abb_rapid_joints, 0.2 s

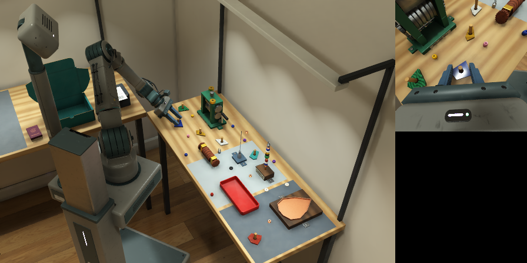R joints -45 56 -32 108 -33 36 -48, 541 2 30, 13 -71 -70, -98 -17 -1, 40. Torso joints 552. Base. Camera -909 -839 1417, 67 34 -66, 45 -89 0
MoveAbsJ [-44.6,56.0,-32.2,108.4,-33.0,35.7,-47.6], vmax, fine, tool0;
g_MoveTo 39.7;
Set_torso [552.2];
Set_base [0.0,0.0,0.0];

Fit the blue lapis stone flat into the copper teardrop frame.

MoveAbsJ [-44.4,56.1,-32.1,108.1,-33.0,35.9,-47.7], vmax, fine, tool0;
g_MoveTo 9.9;
Set_base [0.2,0.0,0.0];
